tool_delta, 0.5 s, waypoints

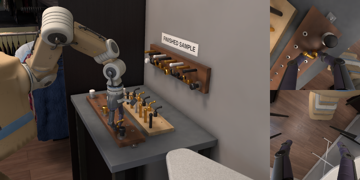R -363 318 512, 0 100 0, 59 0 81, 126, tips 0 -74 146, 0 74 147. L -64 526 952, 2 100 3, -41 4 -91, 9, tips 0 12 144, 0 -14 145. Base. Camera 1423, 0 36 93, 100 -1 0

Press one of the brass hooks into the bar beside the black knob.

R499502500500500500500 L501499498499499500491t500464475i500553454 B500500500
